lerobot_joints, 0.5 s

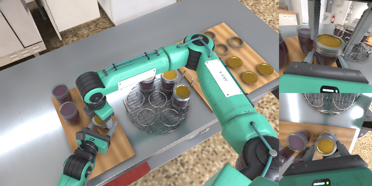R joints 81 37 -80 108 84 -96 -16, 546 -138 113, 0 0 -100, -100 7 0, 74. L joints 43 21 -68 103 -131 23 -2, 550 -150 55, 33 -91 -24, -94 -34 0, 65. Torso joints 664. Base. Camera 194 31 882, 35 -38 -86, -75 -66 -2
{"right_j1.pos": 81.0, "right_j2.pos": 37.3, "right_j3.pos": -80.3, "right_j4.pos": 108.3, "right_j5.pos": 84.3, "right_j6.pos": -96.1, "right_j7.pos": -15.7, "right_grip.pos": 67, "left_j1.pos": 43.1, "left_j2.pos": 21.4, "left_j3.pos": -68.2, "left_j4.pos": 103.0, "left_j5.pos": -130.8, "left_j6.pos": 22.9, "left_j7.pos": -1.5, "left_grip.pos": 59, "t1.pos": 663.7, "forward.pos": 0.0, "left.pos": 0.0, "turn_left.pos": 0.0}

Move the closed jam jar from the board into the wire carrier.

{"right_j1.pos": 80.5, "right_j2.pos": 37.2, "right_j3.pos": -79.7, "right_j4.pos": 108.2, "right_j5.pos": 84.0, "right_j6.pos": -96.5, "right_j7.pos": -4.2, "right_grip.pos": 62, "left_j1.pos": 43.0, "left_j2.pos": 21.5, "left_j3.pos": -68.2, "left_j4.pos": 103.1, "left_j5.pos": -130.8, "left_j6.pos": 22.7, "left_j7.pos": -1.6, "left_grip.pos": 45, "t1.pos": 663.7, "forward.pos": 0.0, "left.pos": 0.0, "turn_left.pos": 0.0}
